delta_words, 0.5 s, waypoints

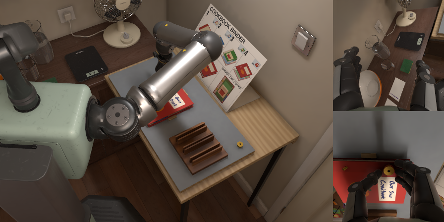R -6 1128 985, 0 100 0, 82 0 58, 29, tips 0 -24 145, 23 22 146, 0 23 147, -23 22 146. L -629 909 1009, 24 58 77, 72 43 -55, 126, tips 0 76 145, 23 -74 147, 0 -74 147, -23 -74 147. Base. Camera 1195, 0 81 59, 100 0 0

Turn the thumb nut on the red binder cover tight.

R right 1 down 1 near 1 tipaway 0 close 14t500509500i500492500m500491500r500492500 L right 0 B500500500
